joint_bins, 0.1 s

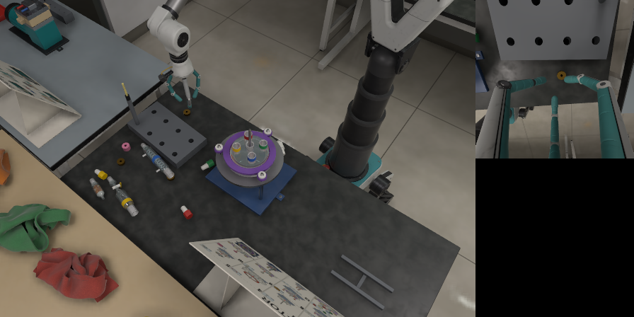R joints 78 68 -105 76 -88 63 -55, 500 -467 94, -1 1 -100, -43 -90 0, 46, tips 0 -27 199, 26 15 199, -27 16 199. Torso joints 445. Base. Camera 1001 399 1130, -37 -43 -82, -74 67 -2

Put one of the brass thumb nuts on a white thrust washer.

126 127 128 125 129 126 124 57 128 130 128 128 128 128 128 128 128 128 128 128 128
